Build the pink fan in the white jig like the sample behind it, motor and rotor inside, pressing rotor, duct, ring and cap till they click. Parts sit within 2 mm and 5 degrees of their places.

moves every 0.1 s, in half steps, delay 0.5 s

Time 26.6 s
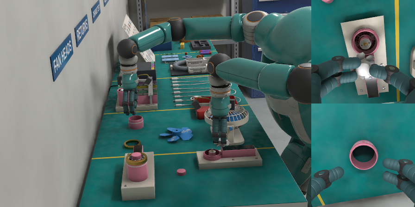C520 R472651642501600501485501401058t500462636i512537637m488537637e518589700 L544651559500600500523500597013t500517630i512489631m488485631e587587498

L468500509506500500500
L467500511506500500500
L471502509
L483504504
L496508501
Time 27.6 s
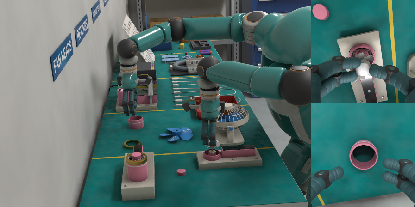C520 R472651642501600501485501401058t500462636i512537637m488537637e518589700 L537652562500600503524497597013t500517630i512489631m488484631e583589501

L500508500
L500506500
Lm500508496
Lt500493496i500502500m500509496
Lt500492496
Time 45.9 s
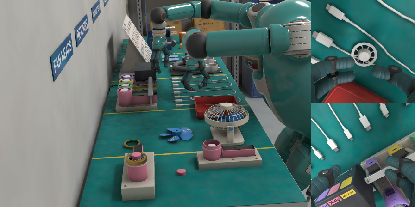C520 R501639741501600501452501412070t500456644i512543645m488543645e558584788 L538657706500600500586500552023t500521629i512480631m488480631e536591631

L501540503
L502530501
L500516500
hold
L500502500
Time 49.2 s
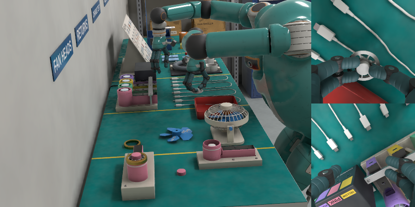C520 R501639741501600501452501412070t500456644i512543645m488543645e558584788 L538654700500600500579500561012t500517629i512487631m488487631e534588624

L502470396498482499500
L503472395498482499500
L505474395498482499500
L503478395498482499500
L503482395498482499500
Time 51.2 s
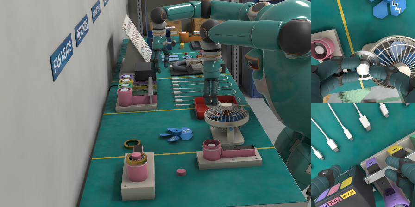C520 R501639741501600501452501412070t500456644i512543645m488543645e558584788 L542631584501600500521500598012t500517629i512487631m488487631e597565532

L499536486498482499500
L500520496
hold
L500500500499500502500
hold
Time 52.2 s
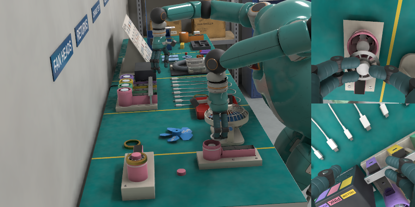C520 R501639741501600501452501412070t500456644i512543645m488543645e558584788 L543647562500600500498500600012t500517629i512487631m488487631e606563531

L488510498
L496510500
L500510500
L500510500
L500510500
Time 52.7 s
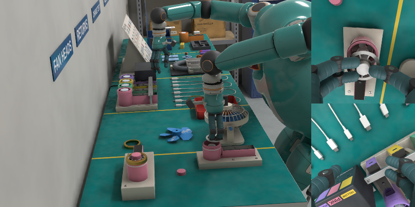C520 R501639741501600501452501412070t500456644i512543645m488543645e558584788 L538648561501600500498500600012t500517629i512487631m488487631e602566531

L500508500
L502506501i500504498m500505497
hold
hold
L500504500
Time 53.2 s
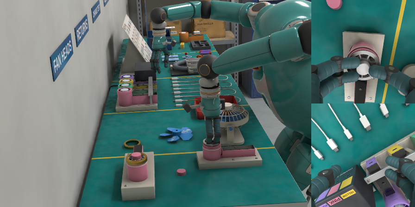C520 R501639741501600501452501412070t500456644i512543645m488543645e558584788 L537651561500600499498501600012t500516629i512487631m488487631e601567531

L501504498
hold
hold
hold
hold
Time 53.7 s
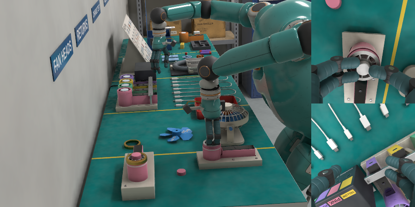C520 R501639741501600501452501412070t500456644i512543645m488543645e558584788 L537652561500600500498500600012t500517629i512487630m488487630e600567531

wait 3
L501502498t500498500i500502499m500502499
L501500498t500499500i500501500m500501500
Lt500502500i500498500m500498500
Lt500501500i500499500m500499500
L500496500t500502500i500498500m500498500
L500490500t500503500i500497500m500497500
L500486500t500505500i500494500m500494500
L500484500t500502500i500495500m500496500
L493474505t500509501i500488500m500489500
L479466513t500513503i500482506m500482506
L456472526t500515506
L435486539i500489505e431526510
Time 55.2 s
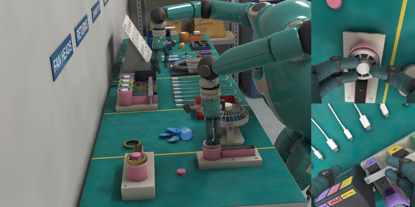C520 R501639741501600501452501412070t500456644i512543645m488543645e558584788 L538650561500600499498501600018t500520629i512485630m488485631e601566531

L422498546
L418506549500500500500
L418514549
L418518549
L418520549
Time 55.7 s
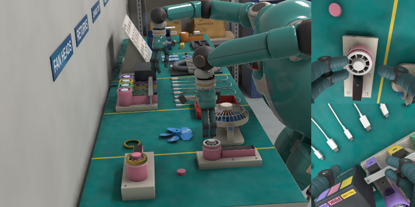C520 R501639741501600501452501412070t500456644i512543645m488543645e558584788 L531643565500600500498500600050t500534634i512466636m488466636e593569532

L419522547
L421524548
L421524548e430522560
L421526548
L422526546501500503500
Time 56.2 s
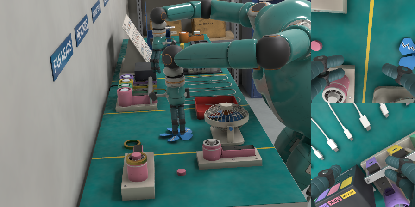C520 R501639741501600501452501412070t500456644i512543645m488543645e558584788 L508647578501600500498500600056t500537636i512464636m488464636e569580541

L431524542
L442520534
L457516524
L472512517
L486504508
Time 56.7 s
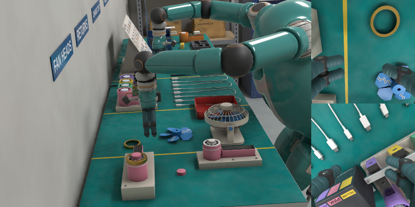C520 R501639741501600501452501412070t500456644i512543645m488543645e558584788 L486653592501600500498500600056t500537636i512464636m488464636e549587559

hold
L500500500
hold
L500502500
L499514497
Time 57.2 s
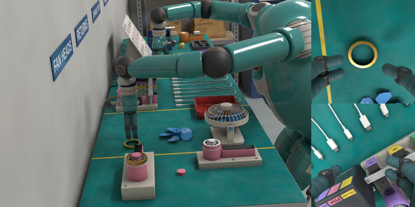C520 R501639741501600501452501412070t500456644i512543645m488543645e558584788 L474658599500600500498500600056t500537636i512464636m488464636e542591571

L498526495
L499538497
L499540497
L501530498
L500516500
L500508500
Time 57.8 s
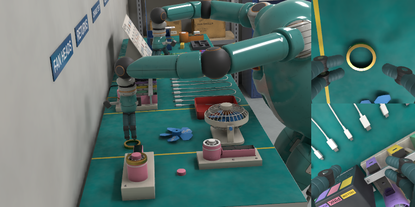C520 R501639741501600501452501412070t500456644i512543645m488543645e558584788 L473660599500600500498500600056t500537636i512464636m488464636e542592571

hold
hold
Lt500498497i500504494m500504494
L500502500t500495494i500505494
Lt500495495m500505495
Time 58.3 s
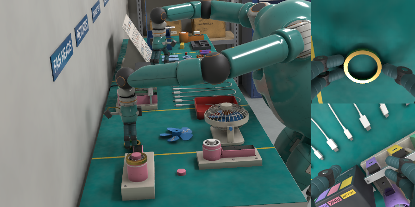C520 R501639741501600501452501412070t500456644i512543645m488543645e558584788 L473668598500600500498500600056t500537636i512464636m488464636e542595572

Lt500498501i500500502m500500502
Lt500497503i500501503m500501503
L500500500t500497502
L500502500t500496499i500503499m500504499
L500504500
L500504500i500504498
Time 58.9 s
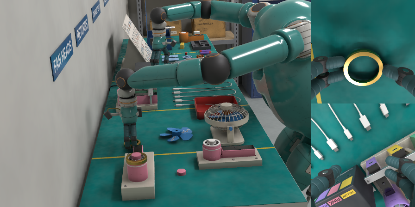C520 R501639741501600501452501412070t500456644i512543645m488543645e558584788 L473668598500600500498500600052t500536631i512467631m488466631e542596572

L500504500i500503499
hold
hold
hold
hold
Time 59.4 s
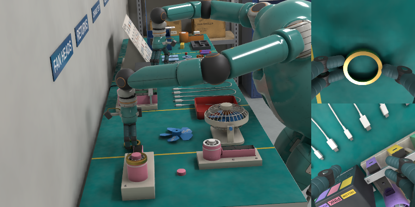C520 R501639741501600501452501412070t500456644i512543645m488543645e558584788 L473668598500600500498500600052t500536633i512466634m488466634e542596572

L500494500
L504484497
L519474490
L537468479
L556466469
L571464462
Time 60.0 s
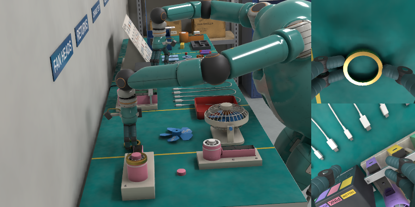C520 R501639741501600501452501412070t500456644i512543645m488543645e558584788 L473668598500600500498500600052t500536633i512466633m488466634e542596572

L580462458
L586462456
L586464456
L586466456
L587468454
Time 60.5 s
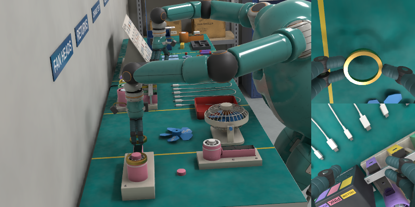C520 R501639741501600501452501412070t500456644i512543645m488543645e558584788 L483660593500600500498500600052t500536633i512466633m488466633e551590557

L587470454
L589472455
L587474454
L587478454
L587484454
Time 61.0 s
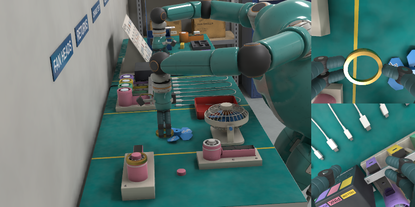C520 R501639741501600501452501412070t500456644i512543645m488543645e558584788 L507650581499600500498500600052t500536633i512466633m488466633e571580540

L579492459
L564502467
L542514478
L524522486
L510516494
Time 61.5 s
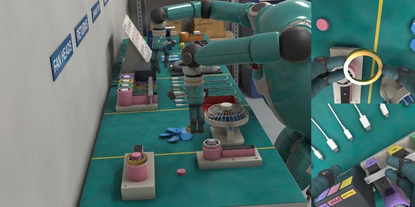C520 R501639741501600501452501412070t500456644i512543645m488543645e558584788 L531643568500600500498500600052t500536633i512466633m488466633e597567532

hold
hold
hold
L483504498505498498500
L468508496510498499500
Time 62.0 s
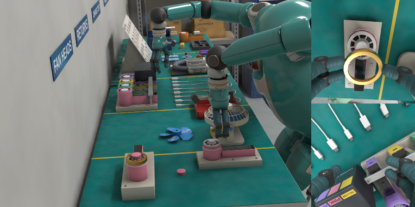C520 R501639741501600501452501412070t500456644i512543645m488543645e558584788 L544645562500600500498500600052t500536633i512466633m488466633e608562532

L468514496508500498500
L474516497
L485514499
L496510500
L500508500
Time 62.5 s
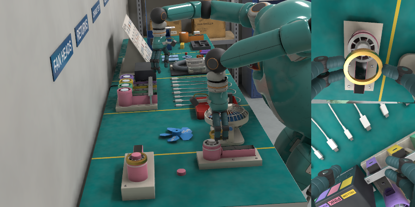C520 R501639741501600501452501412070t500456644i512543645m488543645e558584788 L541646561501600504497496600052t500536633i512466633m488466633e605563531

L500510500
L500510500
L500508500
L500506500
L500508500
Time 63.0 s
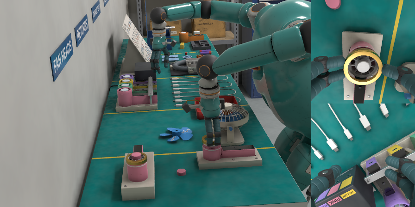C520 R501639741501600501452501412070t500456644i512543645m488543645e558584788 L537650561502600505497495600052t500536633i512466633m488466633e602566531

hold
hold
hold
Lt500499500i500501500m500501500
L500500500t500501500i500501500m500501500
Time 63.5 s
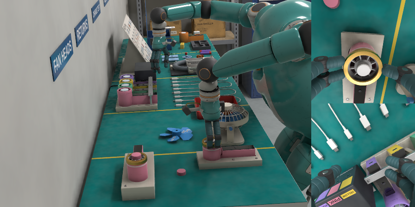C520 R501639741501600501452501412070t500456644i512543645m488543645e558584788 L537652561501600505497495600052t500536633i512466633m488466633e601567531

Lt500502502i500498502m500498502
Lt500502504i500497504m500497504
hold
L500500500
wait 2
L500494500t500499498i500501499m500501499
L500484500
L500482500t500491492i500508493m500508493
L500488500t500488493i500511494m500512494
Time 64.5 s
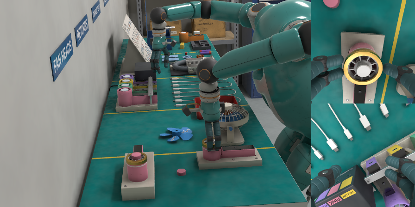C520 R501639741501600501452501412070t500456644i512543645m488543645e558584788 L537652561501600505497495600058t500538637i512463637m488463637e601567531

Li500511495m500511495
Li500502498m500504498
L500502500i500503500m500503500
Lt500502503i500501500m500501500
L500504500t500499501i500503500m500502500
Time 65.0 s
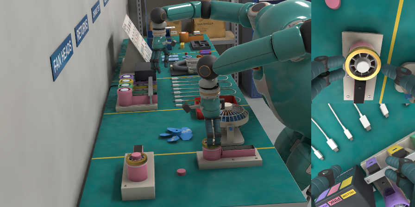C520 R501639741501600501452501412070t500456644i512543645m488543645e558584788 L537649561501600505497495600044t500531631i512470632m488470632e602566531

L500504500
L500504500i500501500
hold
L500506500
L500512500
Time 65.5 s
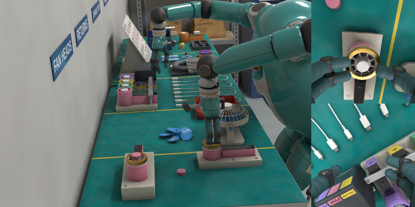C520 R501639741501600501452501412070t500456644i512543645m488543645e558584788 L537649561501600505497495600034t500527631i512475631m488476631e602566531

L500514500
L500518500
L501522503m500499501
L501528503t500499500i500499502
L502530501t500499499i500500501m500500501
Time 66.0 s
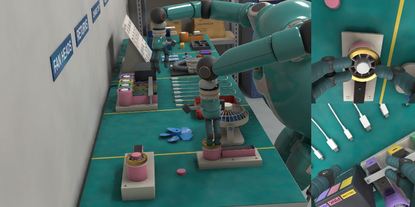C520 R501639741501600501452501412070t500456644i512543645m488543645e558584788 L537651561501600505497495600031t500525630i512477630m488477630e601566531

Lt500496499i500503501m500503501
Lt500493498i500505500m500505500
L501526503
Li500503502
L501520507t500499500i500501503m500501503
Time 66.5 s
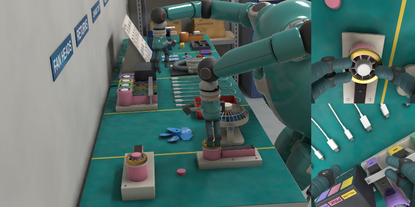C520 R502639741501600501452501412070t500456644i512543645m488543645e558584788 L537652561500600504497496600031t500525628i512477628m488477628e601567531

L501504507t500501502i500499504m500500504
L500488504
L490476497t500503502i500497503m500497503
L477470487i500498502m500497502
L473482483m500498501
hold
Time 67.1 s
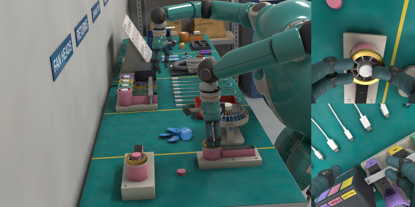C520 R501639741501600501452501412070t500456644i512543645m488543645e558584788 L537652560501600504497496600024t500521627i512480626m488480627e601567531

L495502497
hold
R500500500 L500498500
R500500500 L496492495
L487482491497500501500
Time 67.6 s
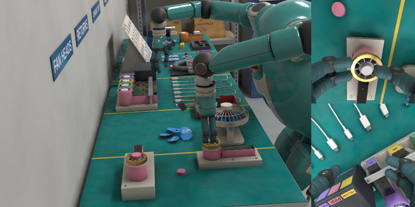C520 R501639741501600501452501412070t500456644i512543645m488543645e558584788 L533647558502600505497495600029t500524629i512477631m488477631e600567531

L472490480
L457506470497500501500
L447524464
L444538460497500501500
L451544464
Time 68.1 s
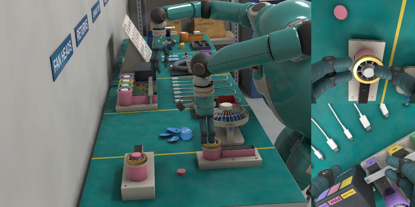C520 R501639741501600501452501412070t500456644i512543645m488543645e558584788 L532646557501600505497495600030t500524629i512477631m488477631e599567531

L461542472496500503500
L474536481
L485528490495502502500
L493518496
hold
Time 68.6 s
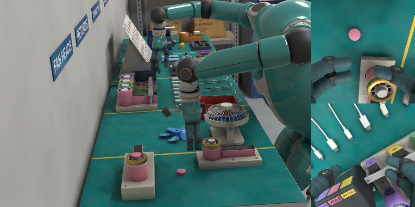C520 R501639741501600501452501412070t500456644i512543645m488543645e558584788 L519651548501600503497497600030t500524629i512477631m488477631e589575532

hold
hold
L498512504
L493526508
L492538507
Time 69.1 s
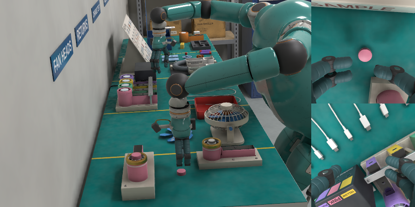C520 R501639741501600501452501412070t500456644i512543645m488543645e558584788 L514658544500600500498500600030t500524629i512477631m488477631e585579533

L495542504
L499532502
L500516500
L500506500
hold
hold
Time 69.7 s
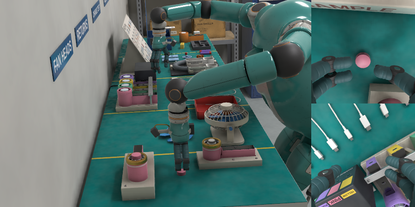C520 R501639741501600501452501412070t500456644i512543645m488543645e558584788 L513665546500600500498500600030t500524629i512477631m488477631e583583534

Lt500494500i500505500m500505500
hold
Li500505500m500505500
Lt500497500i500505500m500505500
Lt500503500i500505500m500501500
Li500505500
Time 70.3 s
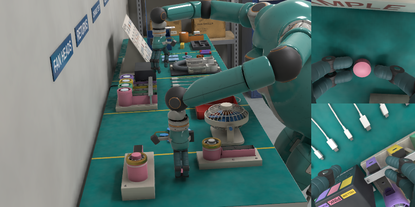C520 R501639741501600501452501412070t500456644i512543645m488543645e558584788 L513668546500600500498500600030t500524629i512477631m488477631e582584534

Lt500500499i500501499m500502499
Lt500496498i500501498m500503498
Lt500497499i500499499m500502499
Lt500497499i500501499m500503499
Lt500497499
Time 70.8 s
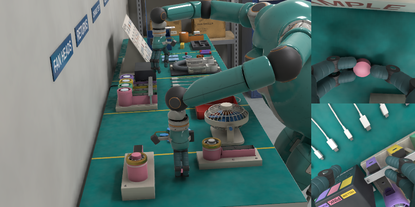C520 R501639741501600501452501412070t500456644i512543645m488543645e558584788 L513668546500600500498500600020t500520630i512484631m488482631e582584534

hold
Lt500496499m500504499
Li500502500
hold
Li500503499m500505498
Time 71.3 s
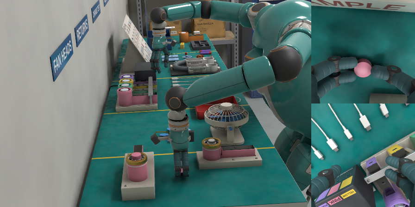C520 R501639741501600501452501412070t500456644i512543645m488543645e558584788 L513668546500600500498500600019t500519629i512484630m488483631e582584534

hold
L500498500t500496498
L500490500
L500474500
L504456502
L509438505
L518422508501498498500m500506497
L534420517t500495498
L554430527
L569450536
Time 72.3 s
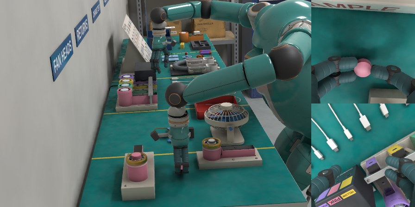C520 R501639741501600501452501412070t500456644i512543645m488543645e558584788 L513662546500600500498500600019t500519629i512484631m488483631e584582533

L582476543
L582496543
L572508535
L554514527
L534518517
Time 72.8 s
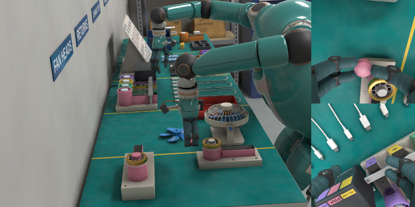C520 R501639741501600501452501412070t500456644i512543645m488543645e558584788 L525643552500600500497500600018t500519629i512484631m488483631e595570531

L518516510
L507508504
hold
hold
L487500499
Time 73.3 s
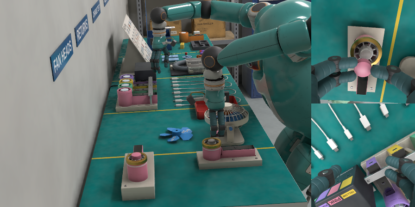C520 R501639741501600501452501412070t500456644i512543645m488543645e558584788 L542645561500600500497500600018t500519629i512484631m488483631e606562532

L475502500
L472502501
L478502499
L488506500
L496508500
L500510500
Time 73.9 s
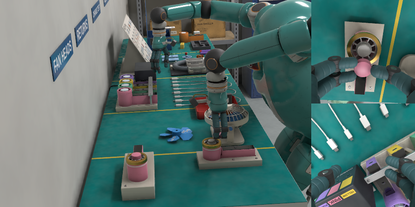C520 R501639741501600501452501412070t500456644i512543645m488543645e558584788 L541646561501600501497499600018t500519629i512484631m488483631e604564531

L500510500
L500508500
L500508500
L500508500
L500508500
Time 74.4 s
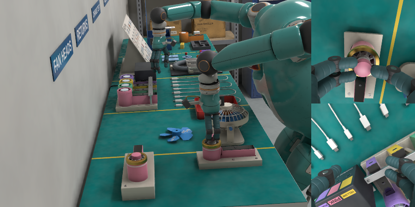C520 R501639741501600501452501412070t500456644i512543645m488543645e558584788 L537648561501600501497499600018t500519629i512484631m488483631e601566531

hold
hold
Lt500496498m500505497
Lt500499499i500501499m500502499
Lt500501500i500499500m500499500
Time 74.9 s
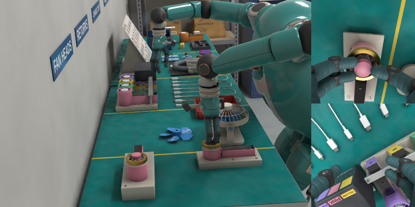C520 R501639741501600501452501412070t500456644i512543645m488543645e558584788 L537650561501600501497499600018t500519629i512484631m488483631e601567531

Lt500502500i500498500m500498500
Lt500504500i500496500m500496500
Li500496500m500496500
Lt500502500i500496500
hold
L500498500
L500494500
L501488503
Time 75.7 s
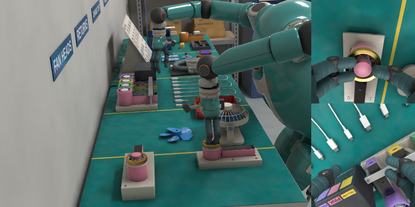C520 R501639741501600501452501412070t500456644i512543645m488543645e558584788 L537650561501600501497499600025t500523629i512481631m488480631e601567531

L501486507499500502500
L501488514
L501494523
L501502528
L501510519
